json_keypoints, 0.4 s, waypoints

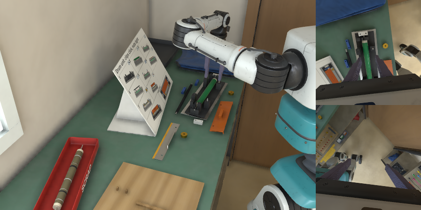R 290 -331 321, 0 0 -100, 0 -100 0, 128. L 533 158 93, 1 0 -100, -65 -76 -1, 50. Base. Camera -620 752 782, 80 -24 -55, -28 -96 1
{"right": {"points": [290.4, -331.5, 440.8, 290.5, -257.3, 320.9, 290.2, -405.3, 320.7]}, "left": {"points": [532.1, 157.8, 212.7, 510.7, 131.1, 92.5, 556.1, 184.7, 93.0]}, "base": [0.0, 0.0, 0.000]}

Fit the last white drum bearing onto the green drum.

{"right": {"points": [290.2, -331.3, 440.9, 290.4, -257.3, 320.9, 290.1, -405.3, 320.9]}, "left": {"points": [409.9, 247.2, 212.8, 388.4, 219.2, 92.8, 431.0, 275.1, 92.8]}, "base": [-0.1, -0.1, 0.000]}
